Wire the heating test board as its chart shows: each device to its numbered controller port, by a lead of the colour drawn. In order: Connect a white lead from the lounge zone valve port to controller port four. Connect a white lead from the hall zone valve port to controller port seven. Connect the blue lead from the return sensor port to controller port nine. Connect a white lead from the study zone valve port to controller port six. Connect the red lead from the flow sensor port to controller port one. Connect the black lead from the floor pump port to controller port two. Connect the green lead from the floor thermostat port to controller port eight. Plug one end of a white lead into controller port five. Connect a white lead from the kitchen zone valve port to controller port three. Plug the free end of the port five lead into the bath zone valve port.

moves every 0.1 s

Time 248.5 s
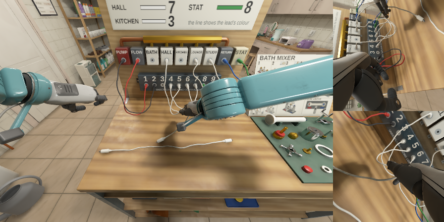C541 R531579321517598505485498599000t552594587i528626613m505583624e597513287 L439558322469581551415500448012t518472606i517434607m506457574e373523247 E500541

Rt480484510i501482510m501432442
Rt484490505i500488506
Rt492494502
Rt498497500m500500493
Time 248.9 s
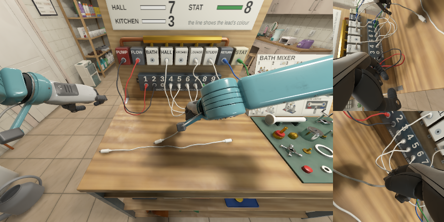C541 R531579321517598505485498599000t534581594i529611621m505540568e597513287 L439558322469581551415500448012t518472606i517434607m506457574e373523247 E500541

Rt500497500
Rt500498500
Rt500498500
R500498500t499499500
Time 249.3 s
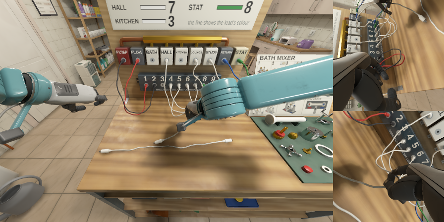C541 R531579321517598505485498599000t533578594i528610621m505540564e597513287 L439558322469581551415500448012t518472606i517434607m506457574e373523247 E500541

R500495500
R500490501500499500500
R500486501
R499483501501498499500
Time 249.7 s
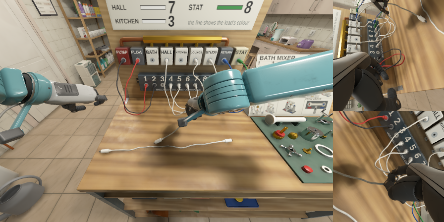C541 R531574321517598505484498599000t533578594i528610621m505540564e598511286 L439558322469581551415500448012t518472606i517434607m506457574e373523247 E500541

R499482501
R499481502500498500500
R499481502500498500500e501488493
R499484501500498500500e501490494
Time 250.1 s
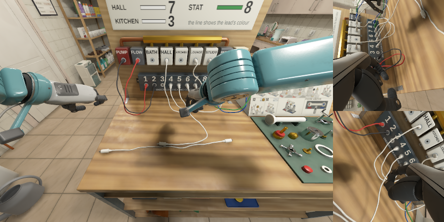C541 R530566322518598506481497598000t533578594i528610621m505540564e598507284 L439558322469581551415500448012t518472606i517434607m506457574e372523247 E500541

R499487500
R500492500
R500496500
hold
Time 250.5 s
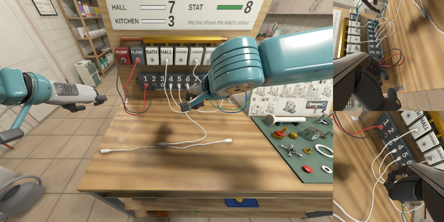C541 R530563322518598506481497598000t533578594i528610621m505540564e598506283 L439558322469581551415500448012t518472606i517434607m506457574e373523247 E500541

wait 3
Rt500499502
Rt499487515i497499501m500501501
Rt495461529i492498502m501502505
Rt490434529i491496502m501501506
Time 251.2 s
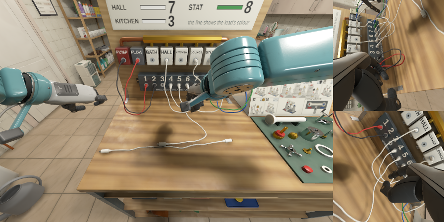C541 R530563322518598506481497598003t531557615i523609623m506541567e598505283 L439558322469581551415500448012t518472606i517434607m506457574e373523247 E500541

Rt486431518i491496502m501502508
Rt486443503i493497501m500502506
Rt491467496i496499500
hold
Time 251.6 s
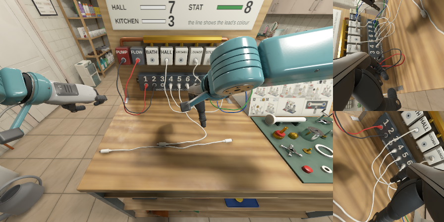C541 R530563322518598506481497598067t516491624i515604624m506543574e598506283 L439558322469581551415500448012t518472606i517434607m506457574e373523247 E500541

Rm500501501
R502501501500500499500t500507501i500497501 L500502500500499500500
R505504501500500497500t500511501i500492501 L501505499500496500500
R511508502501501495500t500512501i500488501 L501510501501491501500
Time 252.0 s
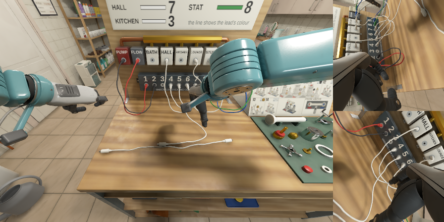C541 R531564322519598506481498598061t516495625i515599626m506544574e598506283 L439558322468581550416500446012t518472606i517434607m506457574e373523248 E500541

R517513502502501493500t500510498 L502515506502486501500
R522517503502502491500t500510493 L503519510502482502500
R523519504502502489500t500512485i500495491 L504521510502480502500
R523519504502502489500t500511484i500492486 L505521508503480502500
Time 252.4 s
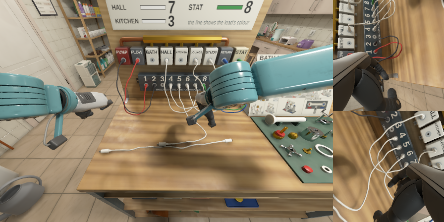C541 R541571324534594509483497598038t516512615i515585623m506544575e599508283 L440567325453578541434500425012t518472606i517434607m506457574e378519258 E500541

R523518503502502489500t500509488i500490482e500503502 L506521503503480502500
R524518502501502490500t501511494i501491488e500503501 L507521498502480502500
R525517500501502490500t501510498i501490495 L507521493502480502500
R526516496502502489500t501505499i502490499 L506520488502480502500e533497534
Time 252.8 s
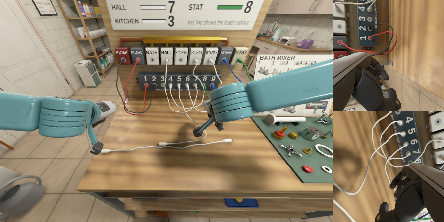C541 R550578324545589509485498599022t517522606i516575608m506544575e600509284 L442575324442576530455501411012t518472606i517434607m506457574e389517273 E500541

R527514493502502489500t500503500i500495500 L506518483502480502500e535498532
R527514490502502489500t501504500i501495500 L506517479501480503500e535502531
R527514489501503489500t499497500i500498499m500500499 L504518475501480503500e537501528
R526516490501503489500t500497500i500498500m500500499 L502519474501480503500e539496524
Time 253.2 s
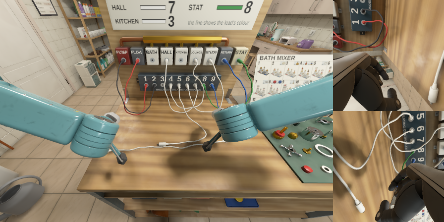C541 R563584320561579509488497599016t517525606i517567607m506544574e602512284 L443583314433573512485503401012t518472606i517434607m506457574e404517286 E500541

R523518492501502490500t500501500i500498500m500499500 L499521473500480503500e539496520
R517519493501501491500m500500501 L498521478500483502500e535497515
R509518497501501493500t500504500 L498519488500487501500e528498510
R502513499500501495500t500502499i500497499m500500499 L499514496500492501500e521497506
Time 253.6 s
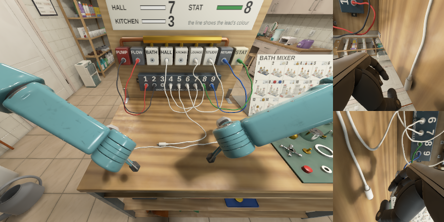C541 R570591318570571509490497599013t517527606i517566608m506543574e600516287 L443591306429571497507503400012t518472606i517434607m506457574e418515292 E500541

R500507500500501498500t500501500i500499500m500501500 L500507500
Rt500501499i500498499m500500499 L500502500500499500500
Rt500500501i500501500m500500501 L500501500
hold
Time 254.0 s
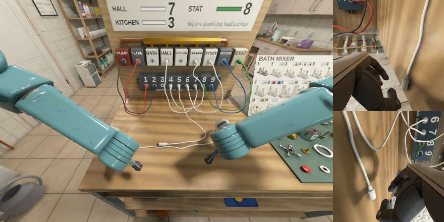C541 R570593318570570509490497600011t517528606i518565607m506543574e598517288 L443593306429570496509503400012t518472606i517434607m506457574e421516294 E500541

R500500500
R499506499 L500505499
R498513499500499500500t500500499 L500513499500502500500
R497518500 L500519499
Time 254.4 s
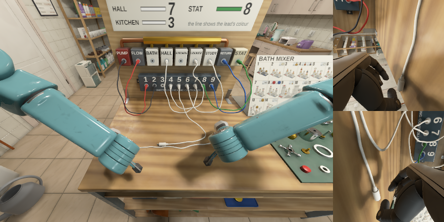C541 R569597318570570509490497599012t517528607i518566607m506543575e598519289 L443597306429570497507503400012t518472606i517434607m506457574e421518294 E500541

R497519500t501503499i500498500 L501520499500502499500t500499500i500502500
R498516500t500505500i500495500 L501516498500502499500t500496500i500505500
R499512500 L500511499
R500506500t500503500i500495500 L500506500t500496500i501505500
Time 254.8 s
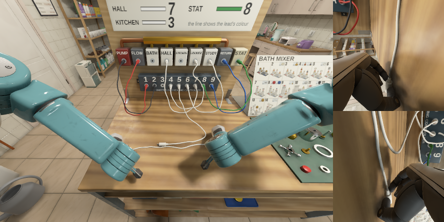C541 R569602318570570509490497599006t517532606i518562608m506543575e595524292 L443602306430571498505503400007t517469606i518438608m506457574e423523296 E500541

Ri501495500 Li500505500
R500502500t501501500 Li501505500
Rt501502500i501495500 Lt501498500i501505500
Rt501498500i500497500 Lt501497500i501505500
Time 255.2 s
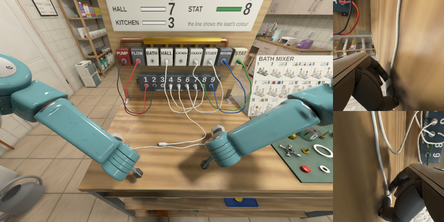C541 R569602319570570510490496599003t517533606i518559608m506543575e595524292 L443602306430571499505503400004t517467606i518441608m506457574e423523296 E500541

Rt501501499i500497498m500500499 Lt501500500i500501500
Rt501505498i501495497m500500497 L499502499t501498498i500503498m500500499
R500500499t501508497i501492496 L499500499t501495497i501506496m500500497
R500490499i501493497m500500497 L499490499t502493496i502508495
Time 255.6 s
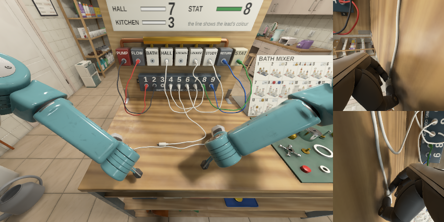C541 R569602318570571509490497599002t517533606i518558607m506543572e596524292 L443602306430571498505503400002t517466606i518441607m506456572e423523296 E500541

R500479499t501508497i501492496m500500497 L500478500t501495498i501507497m500500497
R500465500t501506498i501494498m500500497 L500465500t501496499i501505499m500500497
R500456500t501503499i501496499m500500497e511469483 L500456500t500497499i500504499m500500497e498455482
R500457500i501496498m500500497e509469483 L500458500m500500497e500454480
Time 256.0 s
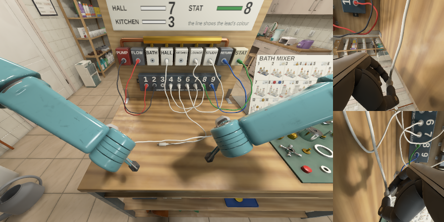C541 R569589318570571510489497599002t518533606i518558608m506543569e599515287 L443589306430571498505503400002t518467606i519442608m506456569e420511291 E500541

R501466499t500504498m500500497e507478486 L500465499m500500497
R500480500t500505497i501495497m500500497e503488492 L500480500m500500497
Rt499503498i500497498m500500497 Lm500500497
R500499501m500501498 L500500501m500499498
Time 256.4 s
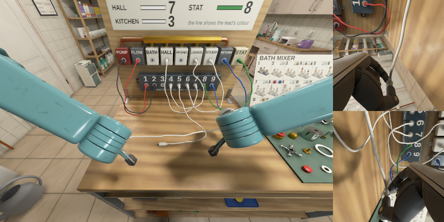C541 R569579318570571509490497599002t518534606i519558608m506543565e601509283 L443579305430571498505503400002t518467606i518442608m506456565e419503287 E500541

Lm500499498
Rt500503499i501496498m500501499
hold
B500499500
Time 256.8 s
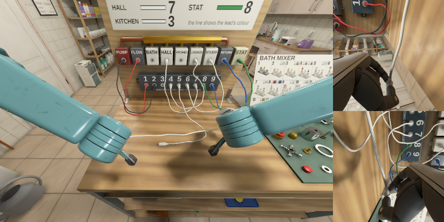C541 R569579318570571509490497599003t517534606i518558608m506545563e601509283 L443579305430571498505503400003t518467606i518442608m506455563e419503286 E500541

B503491500
B507478500
B510467501
R503502501 B511465501
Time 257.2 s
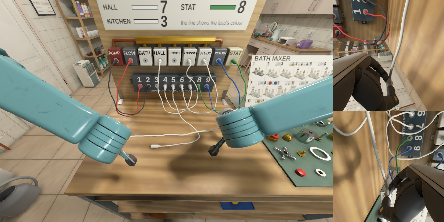C541 R569579318570571509490497599003t517534606i519558608m506545563e598509282 L443579305430571498505503400003t518467606i518442608m506455563e416503286 E500541

B508473500
hold
hold
hold
